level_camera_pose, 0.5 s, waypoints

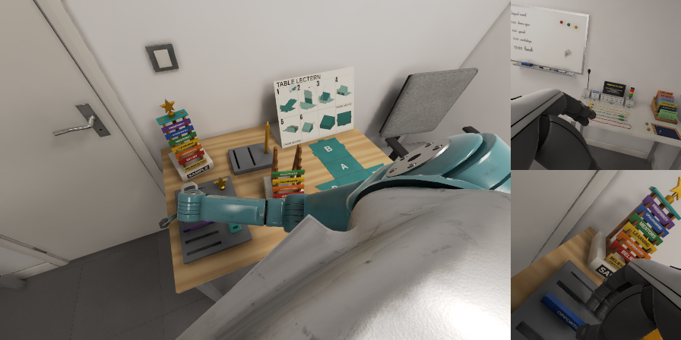R -221 627 359, -4 99 11, -35 -12 93, 20, tips 15 29 125, 21 64 125, 4 64 125. L -593 134 -140, -61 64 46, 63 4 77, 96, tips 15 12 123, 21 -106 124, 4 -106 125. Base. Head -42 51. Camera 1479, 0 77 63, 100 0 0
R445657340496599511465488593020t500500500i500500500m500500500 L352534215439564546563504577096t500500500i500500500m500500500 B500500500 E500500

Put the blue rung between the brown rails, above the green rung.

R445662340499600501466499594010t500505499i500497500m501497500 L352534215439565546563504577096 B500499500
